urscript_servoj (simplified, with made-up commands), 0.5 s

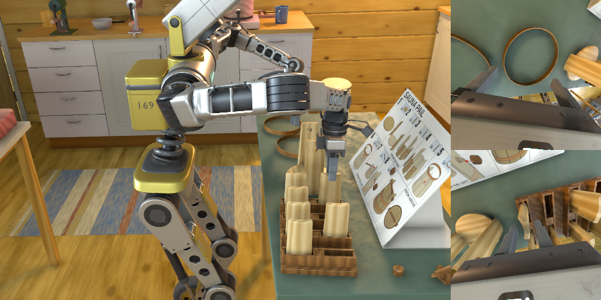R joints 110 32 -121 101 -78 71 65, 443 -151 942, 0 -7 -100, -5 -100 7, 36. L joints 93 77 -113 105 -72 61 20, 385 315 884, 1 -39 -92, 2 -92 39, 110. Torso joints 422. Base. Camera 230 -1203 1581, -7 88 -47, 100 5 -4
right: servoj([1.9198, 0.5519, -2.1159, 1.7633, -1.3629, 1.2386, 1.1402])
right: rq_move(173)
left: servoj([1.6233, 1.3435, -1.9686, 1.8302, -1.2547, 1.0602, 0.3540])
left: rq_move(0)
set_torso([0.422])
set_base([0.000, 0.000, 0.0000])

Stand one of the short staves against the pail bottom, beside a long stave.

right: servoj([1.8959, 0.5501, -2.1270, 1.7618, -1.3859, 1.2167, 1.1460])
right: rq_move(255)
set_base([0.000, 0.000, 0.0003])
